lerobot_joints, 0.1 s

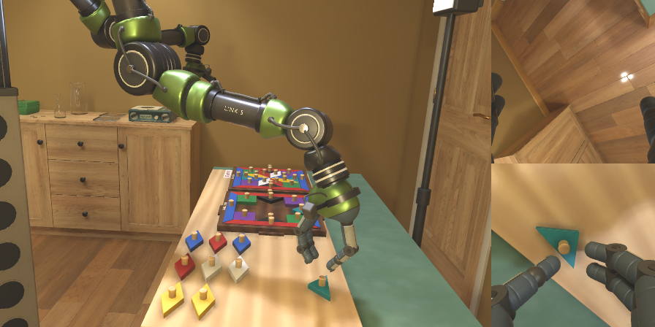R joints 68 10 71 -11 -50 -160, 249 -674 74, -1 11 -99, -11 99 11, 23, tips 0 -21 145, 12 20 146, -12 20 147. L joints 0 37 61 0 -109 0, 727 219 256, 48 0 -88, -88 0 -48, 126, tips 0 75 145, 12 -74 147, -12 -74 147. Torso joints 831. Base. Camera -350 -1049 427, 70 67 -25, 70 -71 4
{"right_j1.pos": 68.5, "right_j2.pos": 10.4, "right_j3.pos": 71.5, "right_j4.pos": -10.6, "right_j5.pos": -49.7, "right_j6.pos": -160.1, "right_grip.pos": 19, "right_thumb_x.pos": 0.0, "right_thumb_y.pos": -20.9, "right_thumb_z.pos": 145.3, "right_index_x.pos": 11.5, "right_index_y.pos": 19.5, "right_index_z.pos": 146.3, "right_middle_x.pos": -11.5, "right_middle_y.pos": 19.7, "right_middle_z.pos": 146.9, "left_j1.pos": 0.0, "left_j2.pos": 36.9, "left_j3.pos": 61.2, "left_j4.pos": 0.0, "left_j5.pos": -109.5, "left_j6.pos": 0.0, "left_grip.pos": 100, "left_thumb_x.pos": 0.0, "left_thumb_y.pos": 75.2, "left_thumb_z.pos": 145.4, "left_index_x.pos": 11.5, "left_index_y.pos": -74.1, "left_index_z.pos": 146.5, "left_middle_x.pos": -11.5, "left_middle_y.pos": -74.1, "left_middle_z.pos": 146.5, "t1.pos": 830.9, "forward.pos": 0.0, "left.pos": 0.0, "turn_left.pos": 0.0}

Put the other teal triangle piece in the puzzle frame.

{"right_j1.pos": 69.4, "right_j2.pos": 11.4, "right_j3.pos": 69.2, "right_j4.pos": -11.2, "right_j5.pos": -48.2, "right_j6.pos": -159.7, "right_grip.pos": 19, "right_thumb_x.pos": 0.0, "right_thumb_y.pos": -20.7, "right_thumb_z.pos": 145.2, "right_index_x.pos": 11.5, "right_index_y.pos": 19.9, "right_index_z.pos": 146.4, "right_middle_x.pos": -11.5, "right_middle_y.pos": 19.9, "right_middle_z.pos": 146.8, "left_j1.pos": 0.0, "left_j2.pos": 36.9, "left_j3.pos": 61.2, "left_j4.pos": 0.0, "left_j5.pos": -109.4, "left_j6.pos": -0.1, "left_grip.pos": 100, "left_thumb_x.pos": 0.0, "left_thumb_y.pos": 75.2, "left_thumb_z.pos": 145.4, "left_index_x.pos": 11.5, "left_index_y.pos": -74.1, "left_index_z.pos": 146.5, "left_middle_x.pos": -11.5, "left_middle_y.pos": -74.1, "left_middle_z.pos": 146.5, "t1.pos": 830.9, "forward.pos": -0.1, "left.pos": 0.0, "turn_left.pos": 0.0}
